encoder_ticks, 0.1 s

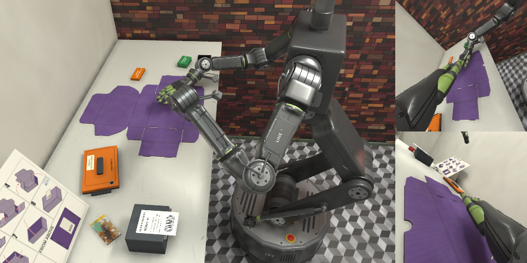R joints 35 18 -44 82 74 -40 -41, 535 42 812, 21 43 -88, 39 79 48, 28, tips 56 104 75, 27 141 101, 4 153 102, -17 145 97, -40 123 86. L joints 17 60 4 118 95 -82 -26, 397 282 980, 7 -14 -99, -53 83 -15, 30, tips 55 -104 75, 27 -143 97, 5 -153 102, -17 -145 98, -40 -123 85. Torso joints 395. Base. Camera 54 1082 1711, 26 -69 -68, -94 -33 -2
2451,2253,1545,2980,2888,1588,1577,28,56,104,75,27,141,101,4,153,102,-17,145,97,-40,123,86,2240,2734,2093,3386,3128,1120,1751,30,55,-104,75,27,-143,97,5,-153,102,-17,-145,98,-40,-123,85,395,0,0,2048

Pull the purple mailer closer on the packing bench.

2450,2249,1546,2965,2899,1592,1558,28,56,104,74,27,143,97,4,153,102,-17,145,97,-40,122,86,2260,2725,2083,3329,3177,1101,1778,30,55,-104,75,27,-143,97,5,-154,102,-17,-145,97,-40,-123,85,395,0,0,2048
